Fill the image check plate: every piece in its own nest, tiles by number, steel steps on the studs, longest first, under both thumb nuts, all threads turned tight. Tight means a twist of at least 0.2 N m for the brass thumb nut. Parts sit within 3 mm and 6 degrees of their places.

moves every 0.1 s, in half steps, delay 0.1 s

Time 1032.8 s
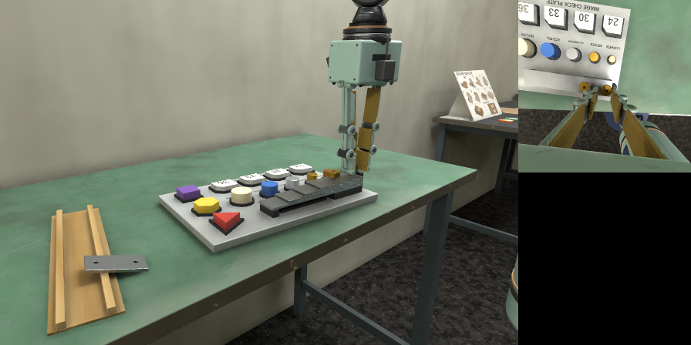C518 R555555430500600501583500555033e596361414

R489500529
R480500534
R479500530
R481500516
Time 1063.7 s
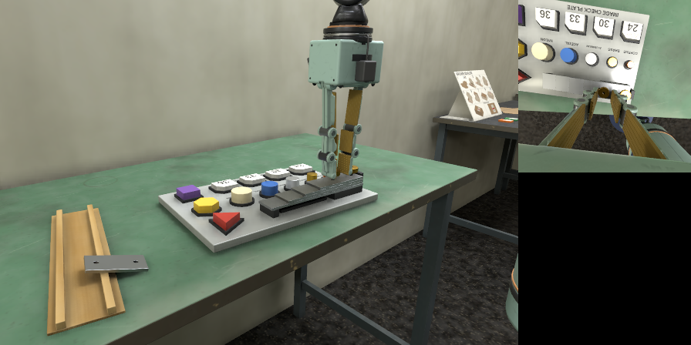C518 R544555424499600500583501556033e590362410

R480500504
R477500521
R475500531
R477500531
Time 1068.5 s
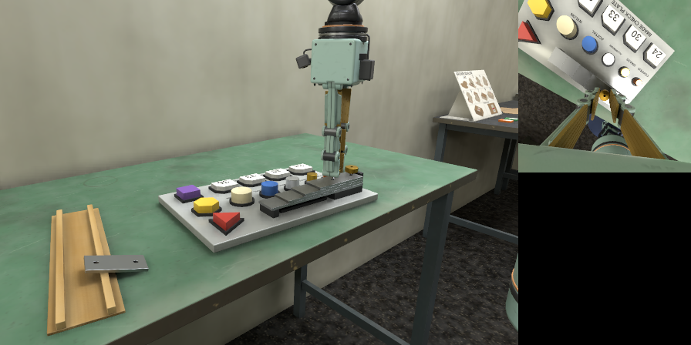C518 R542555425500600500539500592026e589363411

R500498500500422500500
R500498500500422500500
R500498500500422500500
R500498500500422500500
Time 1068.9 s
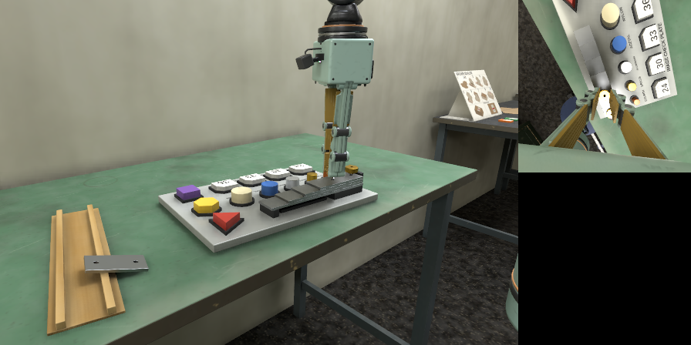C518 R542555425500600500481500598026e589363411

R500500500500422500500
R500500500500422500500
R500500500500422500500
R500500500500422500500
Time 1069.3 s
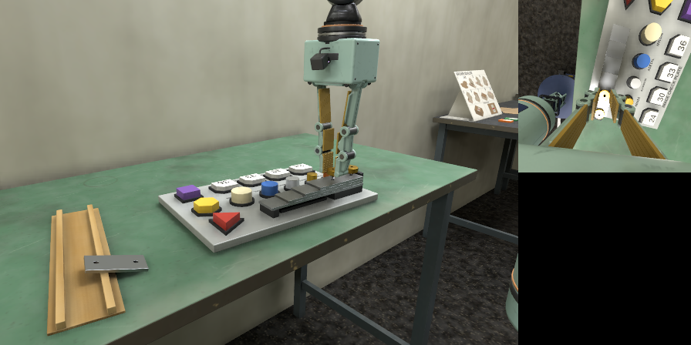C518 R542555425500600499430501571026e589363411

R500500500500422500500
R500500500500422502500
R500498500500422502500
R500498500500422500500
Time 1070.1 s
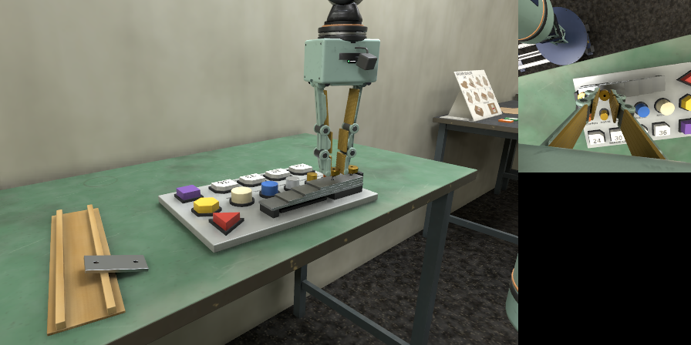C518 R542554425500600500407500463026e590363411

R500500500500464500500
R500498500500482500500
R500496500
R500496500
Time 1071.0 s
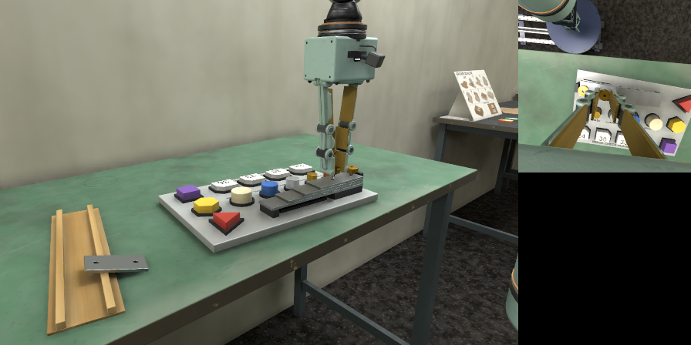C518 R542554425500600500419500441026e590363411

R503470506500512500500
R505470513500524500500
R510476522500540500500
R514488532500556500500
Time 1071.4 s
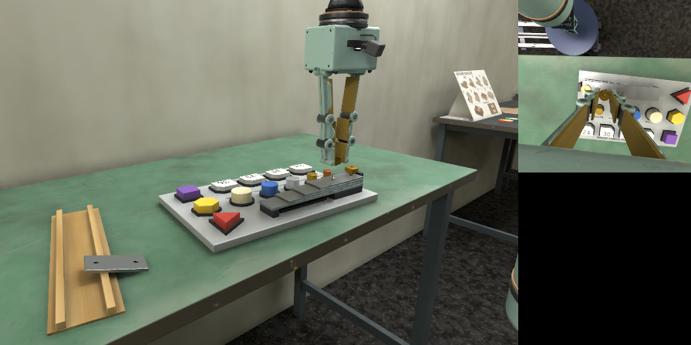C518 R542548427500600500414500449026e596360410

R515496538500566500500
R516498540502570498500
R518500539502572498500
R518500539502572498500
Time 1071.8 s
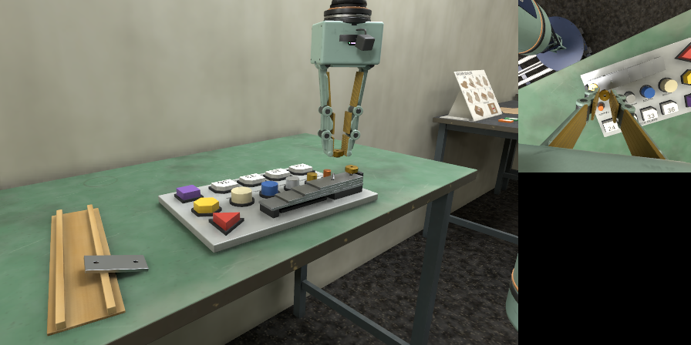C518 R545547434499600499400499494026e599359414

R516500542502574500500
R516500542502574500500
R518500541504572497500
R518500539502572498500
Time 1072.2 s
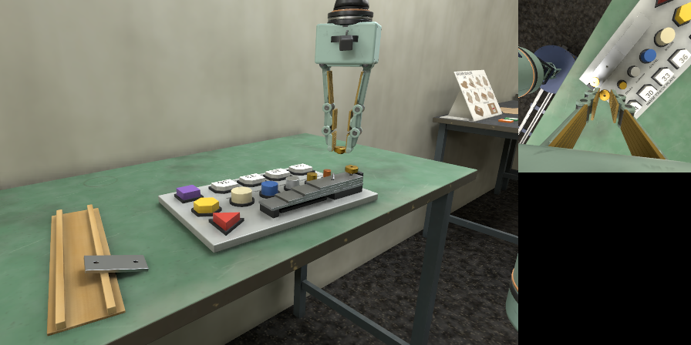C518 R549547443499600499412500548026e601359419

R516500540502574498500
R516500542502574500500
R518500541502574500500
R518500541502574498500
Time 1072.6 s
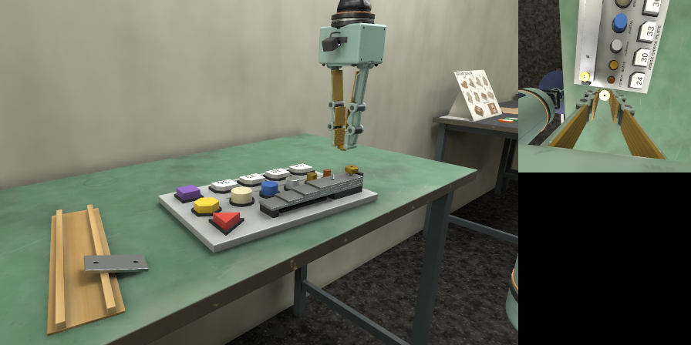C518 R553547452499600499450501587026e603359424

R516504542502574498500
R516512540504572497500
R515534536504566497500
R514556532502558500500
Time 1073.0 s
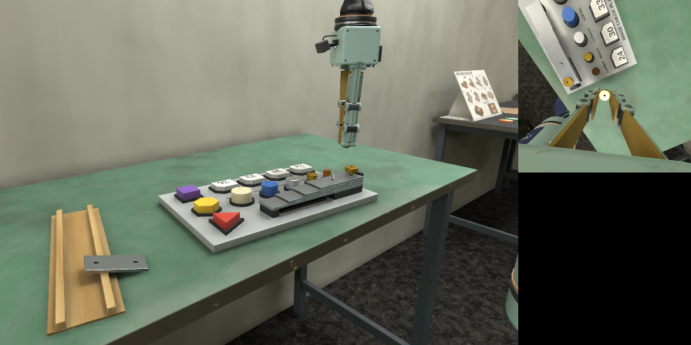C518 R556548461500600499504501600026e604360429

R511572524502542500500
R507574515502528500500
R503560507502514500500
R502542502502506500500
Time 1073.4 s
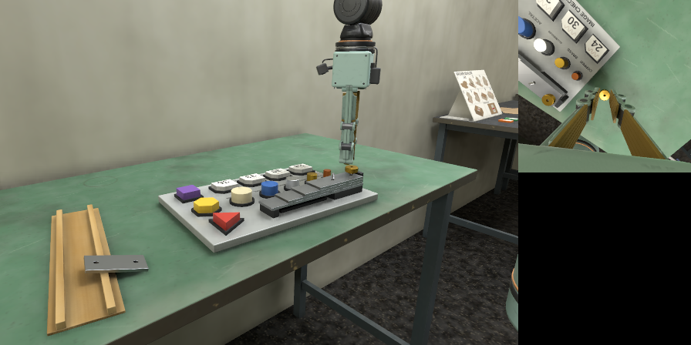C518 R558562466500600499537501593026e595368440

R502522498
R500512500
hold
R500500500
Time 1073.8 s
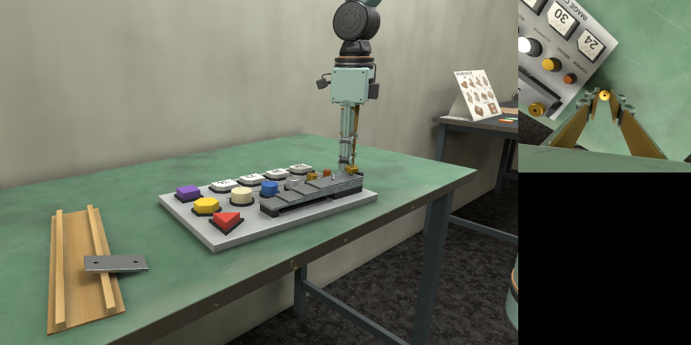C518 R559568466500600500539500592026e590372444

hold
hold
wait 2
R500502500
R500506500
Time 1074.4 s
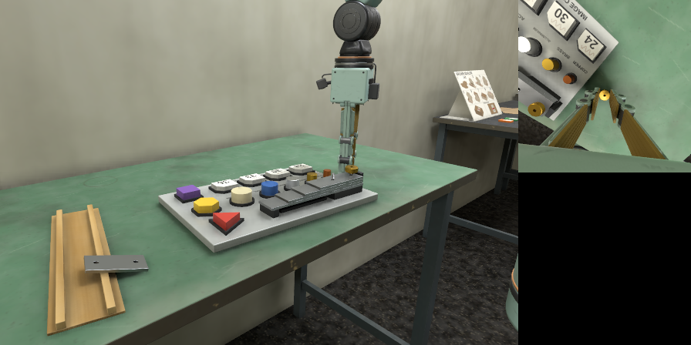C518 R559568466500600500539500592026e590372444

R500510500
R500508500
R500506500
hold
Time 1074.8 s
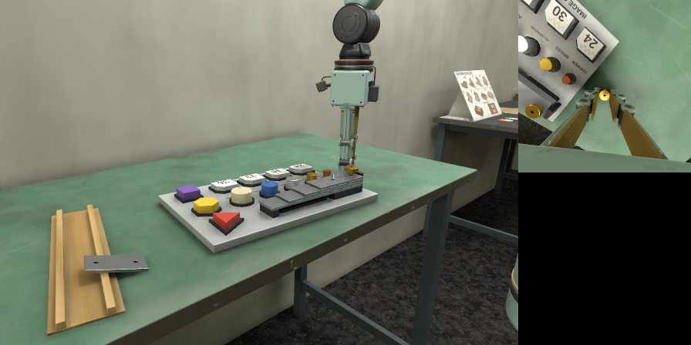C518 R559570466500600500539500592026e588373444

hold
hold
R500500500
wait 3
R500500500500500500513
hold
hold
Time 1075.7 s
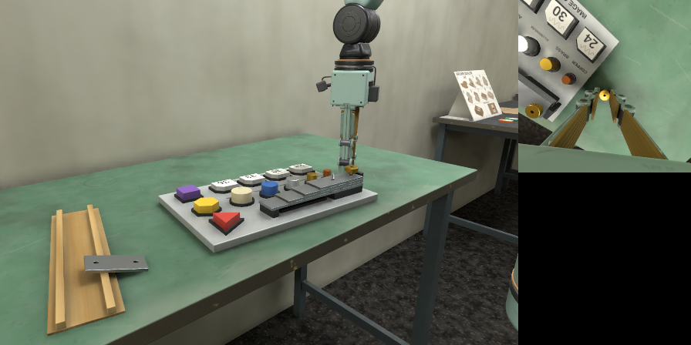C518 R559570466500600500539500592026e588373445

hold
hold
hold
R500498500
R500492500
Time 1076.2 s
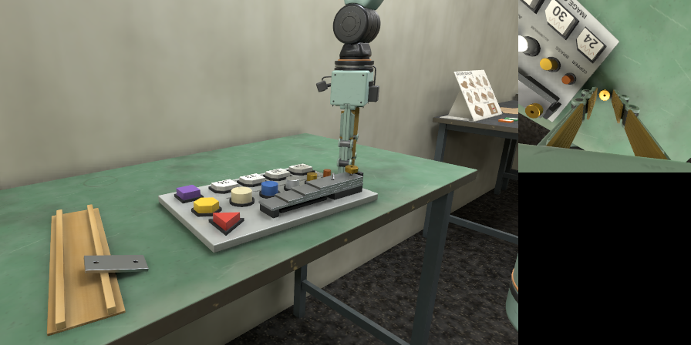C518 R559570466500600500539500592040e588373445

R500478498500506500500
R499454494500516500500
R497434486500530500500
R496422478500546500500
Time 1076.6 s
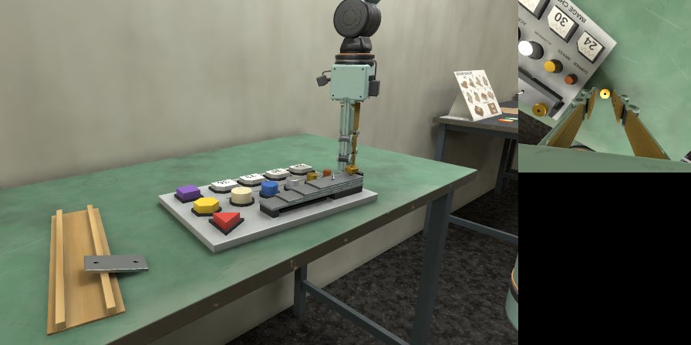C518 R559565466500600500544500590040e592370441

R495428474500560500500
R496446470498568498500
R496468466498572498500
R494486467498576498500
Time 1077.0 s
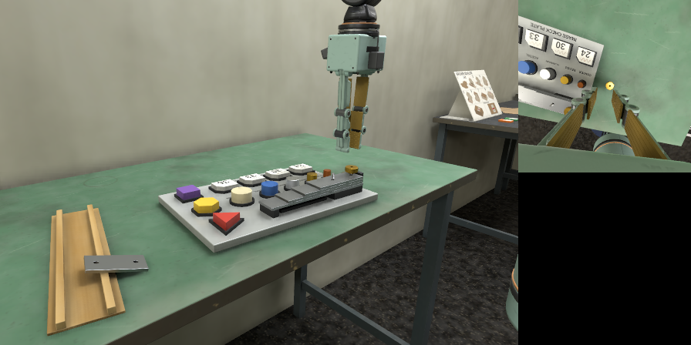C518 R558550461499600501577500564040e603361430

R496494466498576500500
R494498469498576500500
R494498467498574500500
R494500467498574500500
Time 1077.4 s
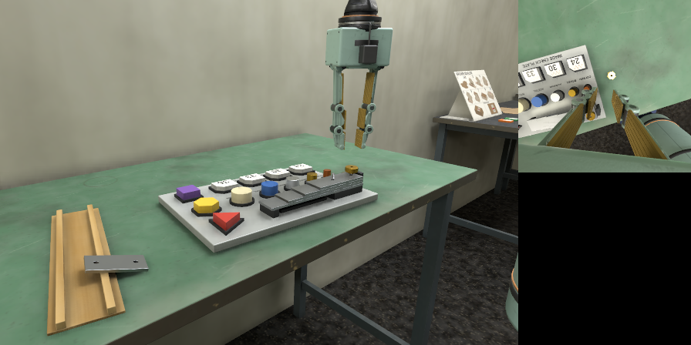C518 R557548454500600501599500513040e604359424

R494500467498574500500
R496500466498574500500
R496500466498576500500
R494500467498576500500
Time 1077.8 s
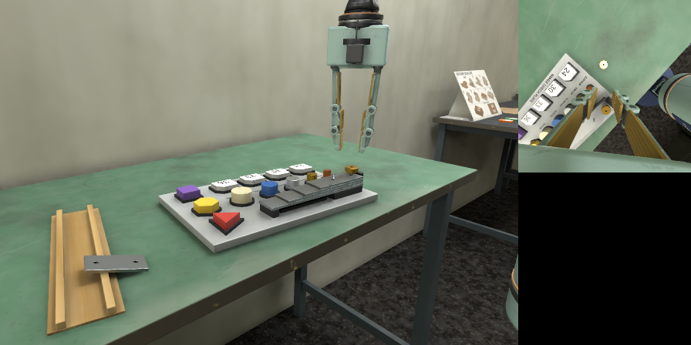C518 R555548446500600501591500458040e603358420

R494500467498574500500
R494502469498574500500
R496500468498572500500
R494500471498568502500
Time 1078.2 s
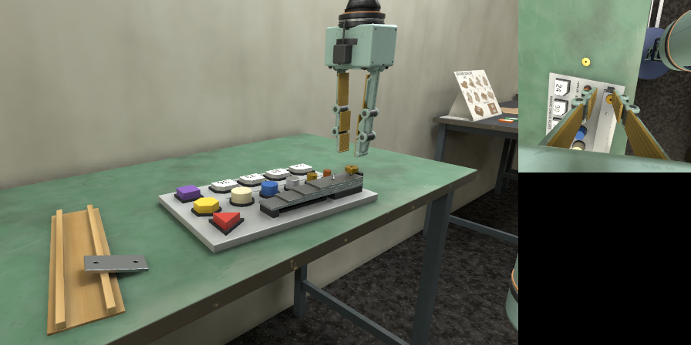C518 R554548439501600501554500416040e602358416

R495506474498556502500
R499520482498540500500
R498532488498524500500
R499534494498510500500
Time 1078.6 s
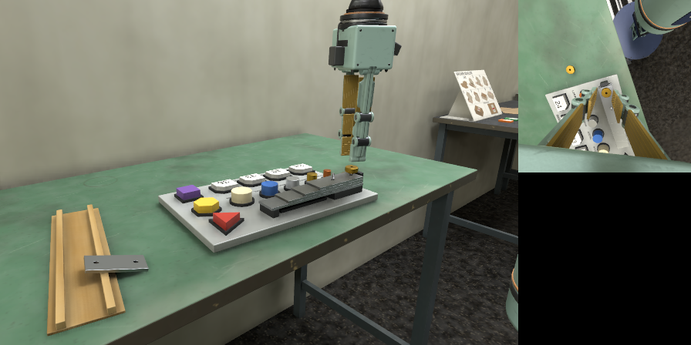C518 R553549434500600501514501401040e600358414

R500526498498504500500
R500516500
R500508500
R500502500
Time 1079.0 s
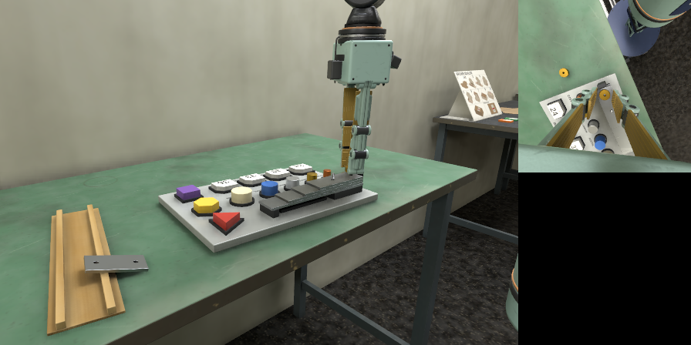C518 R553555433500600500509500400040e594362417

hold
hold
hold
R500500500500500500475
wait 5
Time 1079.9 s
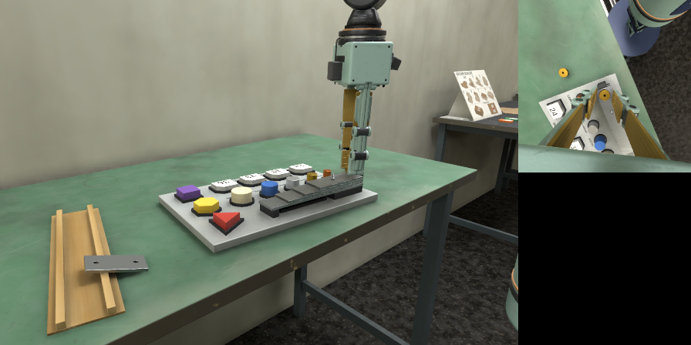C518 R553556433500600500509500400040e594362417

hold
hold
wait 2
R500500500500498500500
R500500500500492500500
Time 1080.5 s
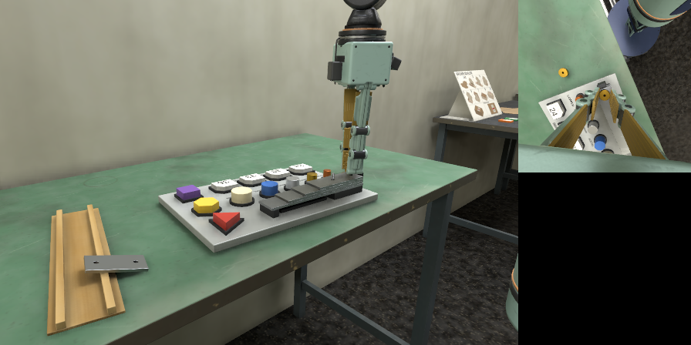C518 R553556433500600500509500400027e594362417

R500500500500480500500
R500500500500464500500
R500500500500460500500
R500500500500468500500
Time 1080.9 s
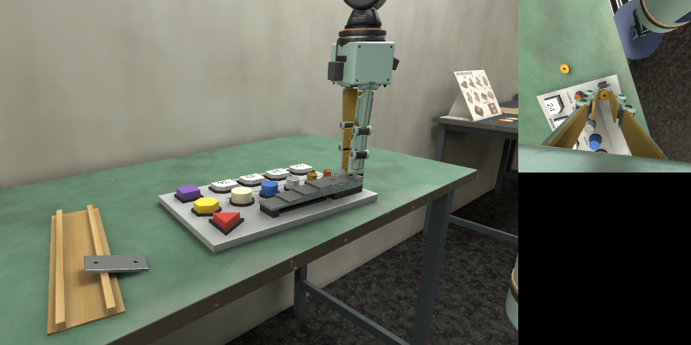C518 R553556433500600500523500403028e594362417

R500500502500480500500
hold
hold
R500500500500486500500
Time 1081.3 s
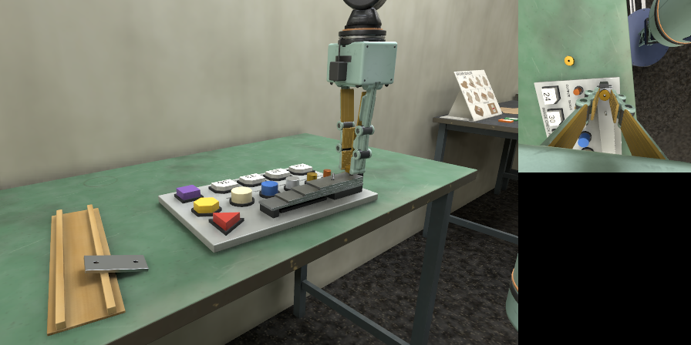C518 R553556433500600499538499408027e594362417

R500500500500470500500
R500500500500448500500
R500500500500428502500
R500500500500418502500
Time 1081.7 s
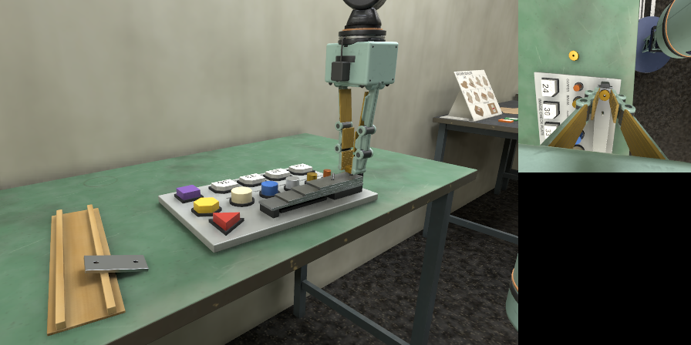C518 R553556433500600500557499418027e594362417

R500500500500418500500
R500500500502418500500
R500500500502418500500
R500500500500418500500
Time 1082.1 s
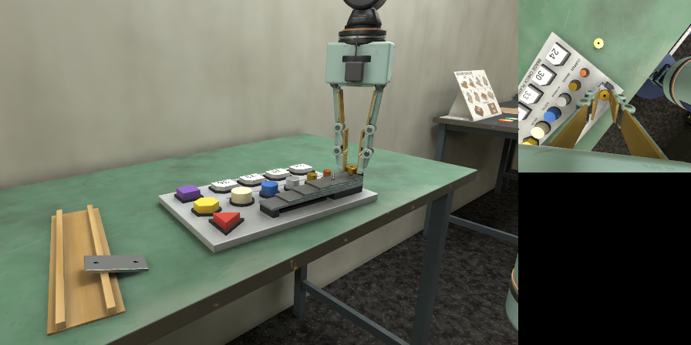C518 R553556433500600500594500466027e594362417

R500500500498418500500
R500500500500420500500
R500500500502422500500
R500500500502438500500
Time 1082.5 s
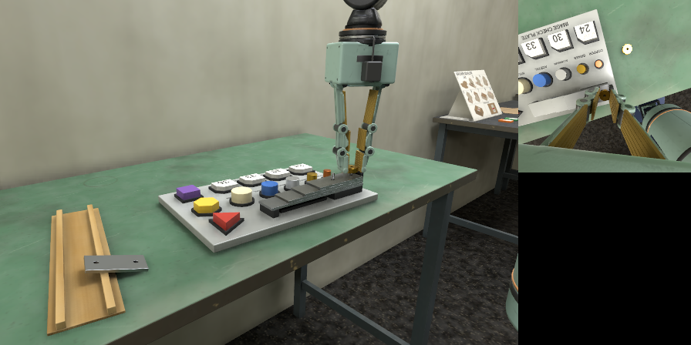C518 R553556433500600499597500526026e594362417

R500500500498460500500
R500500500498480500500
hold
hold
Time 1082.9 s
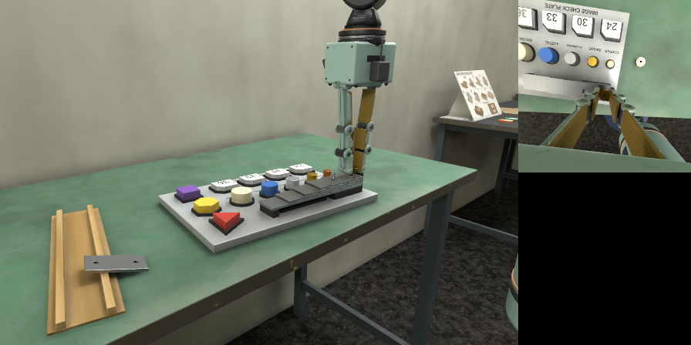C518 R553556433500600499583500556026e594362417

R500500500500500500510
R500500500500500500506
hold
hold
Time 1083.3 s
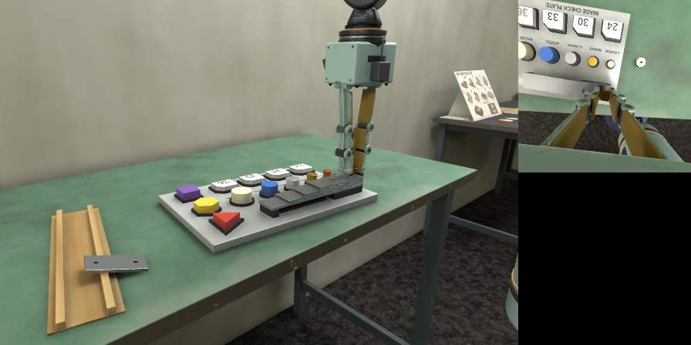C518 R553556433500600500582500557030e594362417

R498500502
R490500514
R484500523
R492500520
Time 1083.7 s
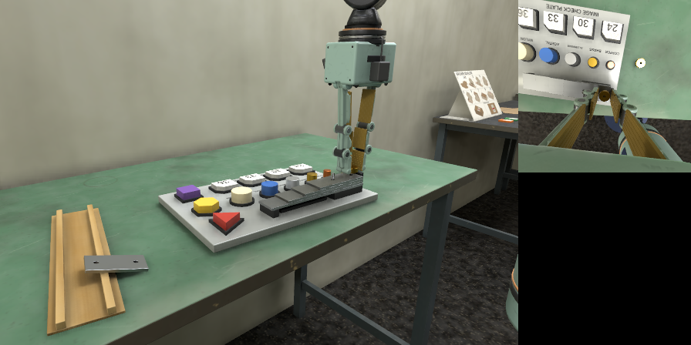C518 R552556434500600500582500557033e594362417

R506500509
R517500493
R520500478
R527500469
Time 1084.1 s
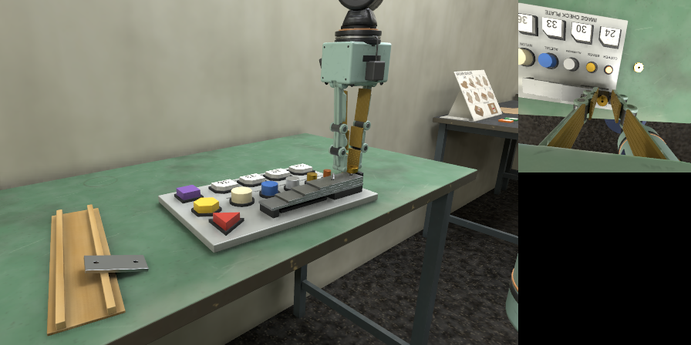C518 R552556436499600499583501556034e594362419

R523500469
R509500474
R493500483
R480500504
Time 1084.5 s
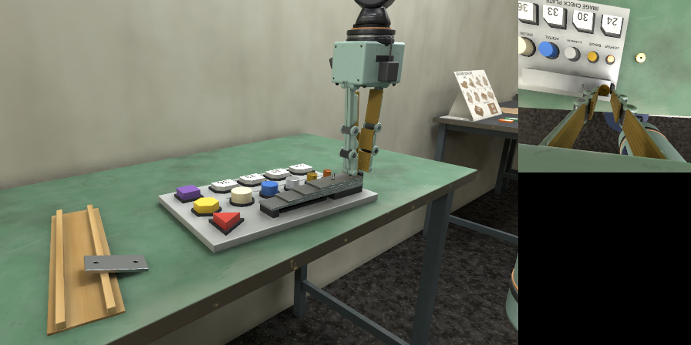C518 R556556430499600500583501556033e596361415

R478500522
R475502531
R477500529
R492500524
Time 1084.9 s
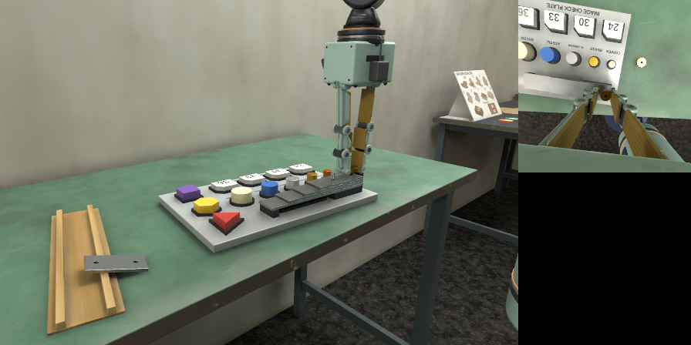C518 R552556433500600500583500556034e594362417

R509500515
R520500496
R521500480
R525500469
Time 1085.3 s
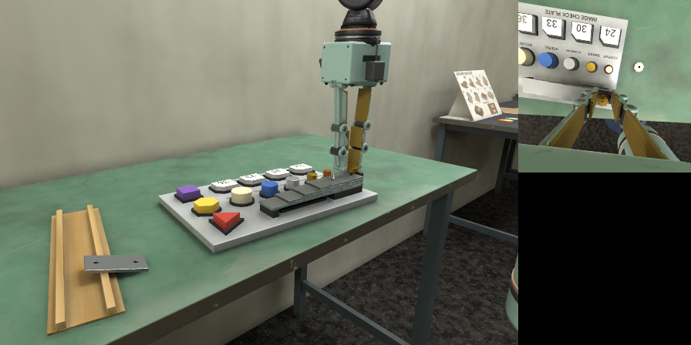C518 R552556436500600499583501556034e594362419

R523500469
R509500474
R493500485500500498500
R480500504
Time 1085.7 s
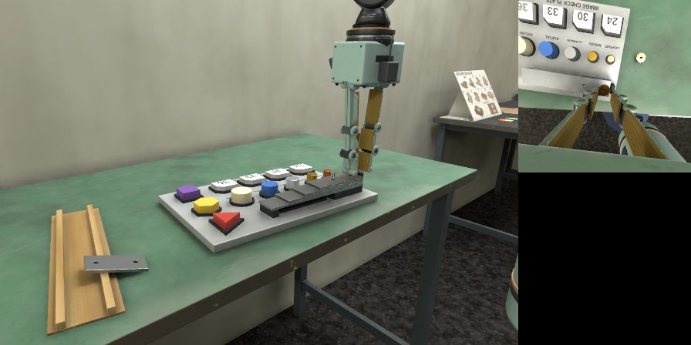C518 R556556430499600500583501556033e596361415

R478500522
R475500531
R477500531
R490500524
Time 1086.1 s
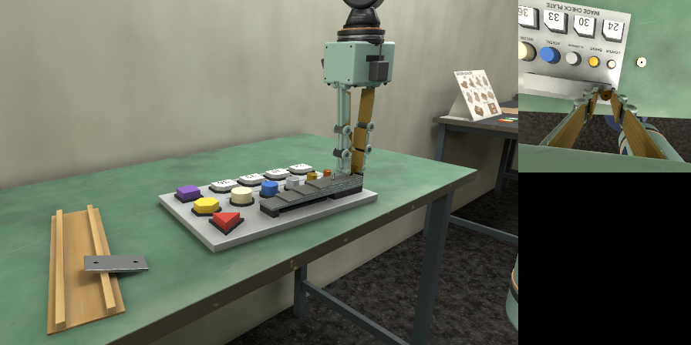C518 R552556433501600500583500556034e594362417

R507500515
R520500496
R523498479
R527498469
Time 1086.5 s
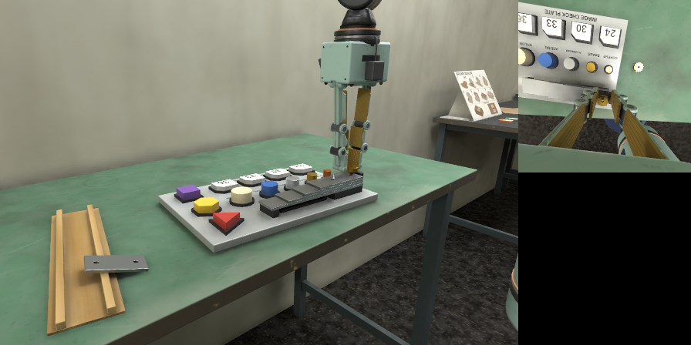C518 R552556436500600500583501556034e594362418

R523500469
R508500476
R493500485
R480500504
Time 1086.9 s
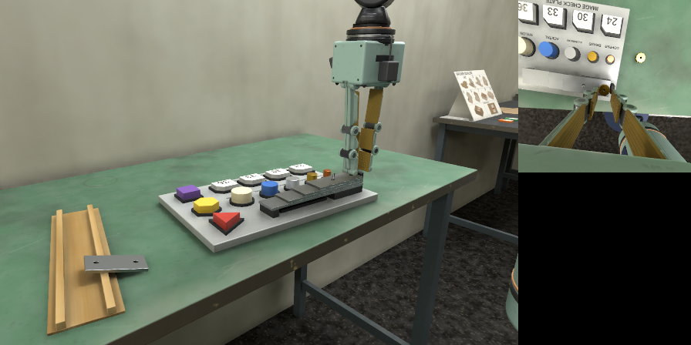C518 R556555430499600501583501556033e596361415

R477500521
R475500531
R477500531
R492500524
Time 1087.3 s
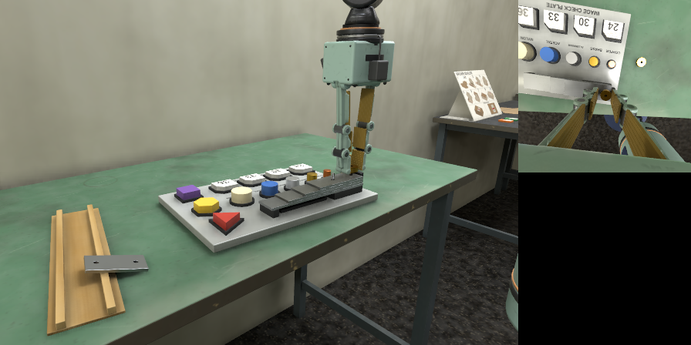C518 R552555433501600500583499556034e594362417

R507500515
R520500496
R523500479
R527500469
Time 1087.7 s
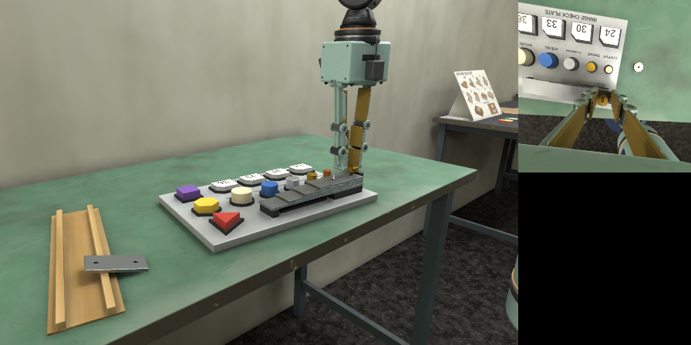C518 R552555436500600500583501556034e594362418

R523498469
R509500474
R495500483
R490500492
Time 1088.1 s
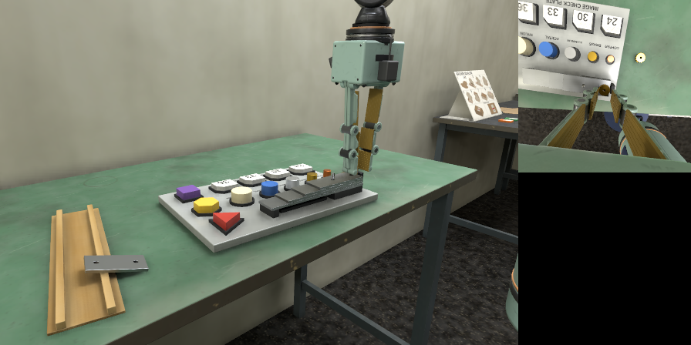C518 R556555430499600500583500556033e596361415

hold
hold
R488500512
R480500524
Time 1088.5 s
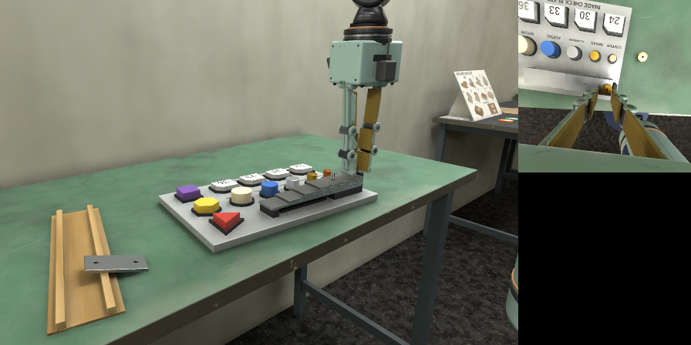C518 R555555429500600500583500556034e595361414

R475500531
R477500529
R491500526
R507500515
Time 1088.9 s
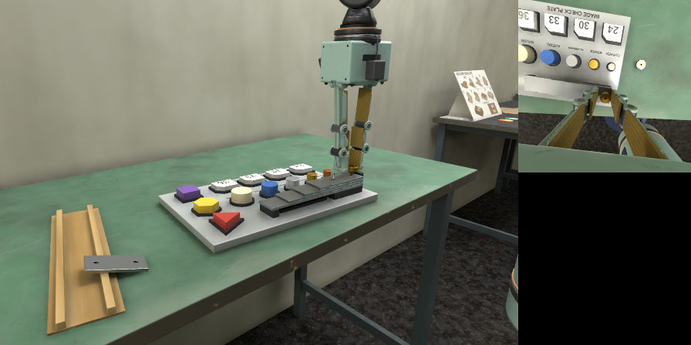C518 R551555435501600500583499556034e593362417

R520498496
R521498480
R527500469
R523500469
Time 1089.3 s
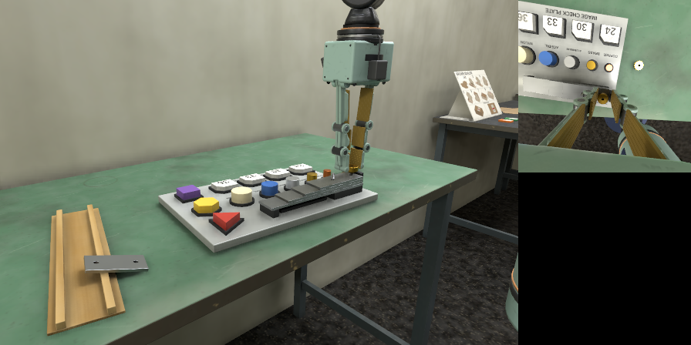C518 R553555435499600500583501556034e595361417

R509500474
R493500485
R480500504
R478500522
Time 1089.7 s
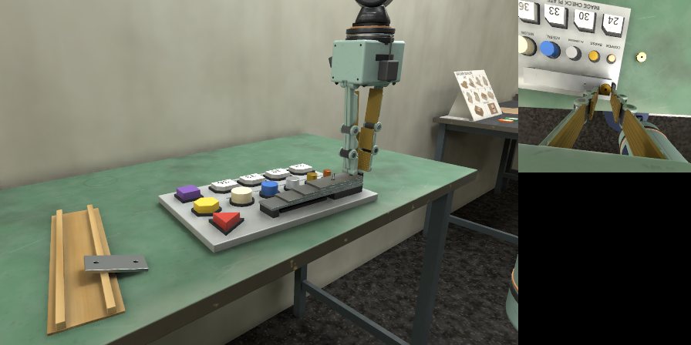C518 R555555430499600501583500556033e596361414

R475500531
R477500531
R492500524
R507500515
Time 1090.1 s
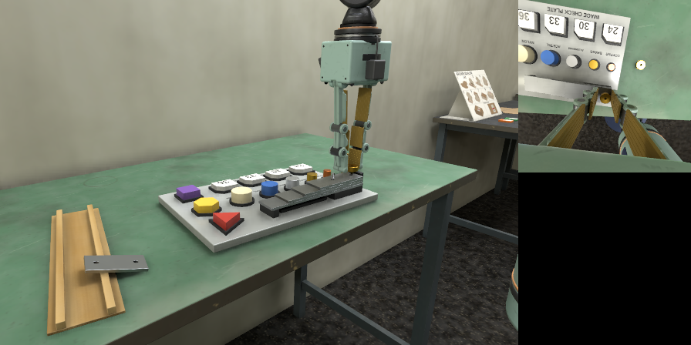C518 R551555435501600500583500556034e594362417

R519498494
R523498479
R525500469
R523500469
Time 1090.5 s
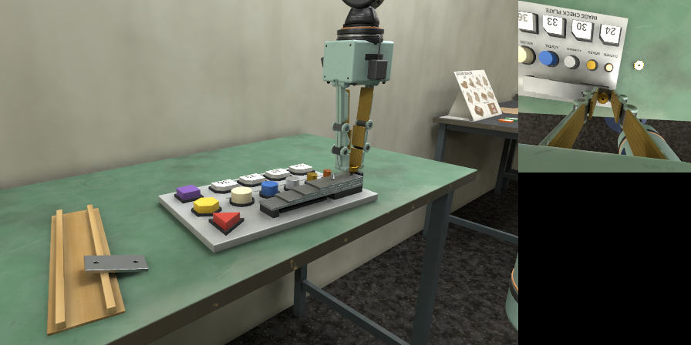C518 R553555434500600500583500556034e595361417

R510500476
R493500485
R480500504
R477500521
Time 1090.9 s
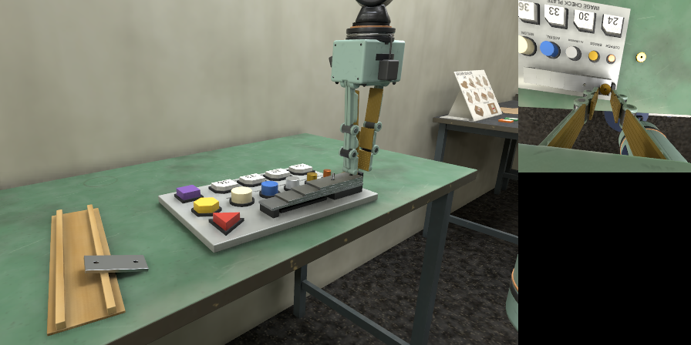C518 R555555430499600501583500556033e596360414

R475500531
R477500531
R492500524
R507500515
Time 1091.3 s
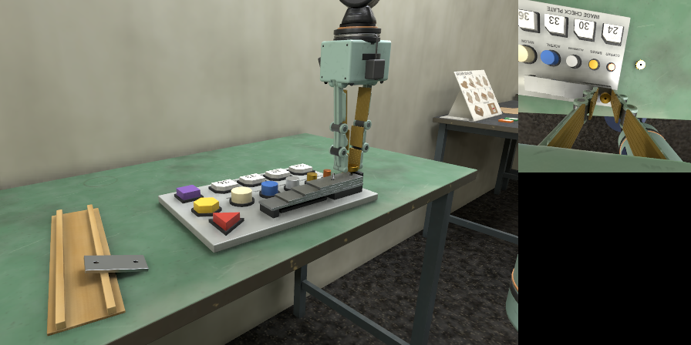C518 R551555435501600500583499556034e594362417

R520500496
R521498480
R525498469
R523500469
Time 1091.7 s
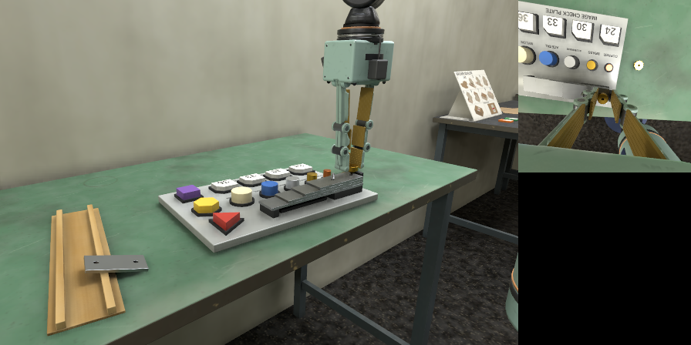C518 R553555435499600500583501556034e595361417

R510500476
R493500485
R480500504
R477500521
